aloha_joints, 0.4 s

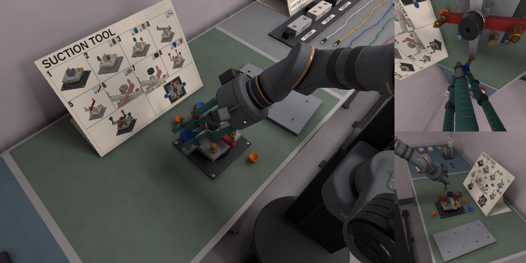R joints -6 106 7 119 49 47 -20, 317 -411 158, 49 -52 -70, -49 50 -72, 36. Torso joints 674. Camera 550 -136 675, -41 -41 -82, -71 70 0
[-0.113, 1.849, 0.121, 2.076, 0.852, 0.828, -0.343, 0.28, 0.674]

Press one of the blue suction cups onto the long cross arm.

[-0.111, 1.845, 0.121, 2.075, 0.847, 0.826, -0.337, 0.36, 0.674]
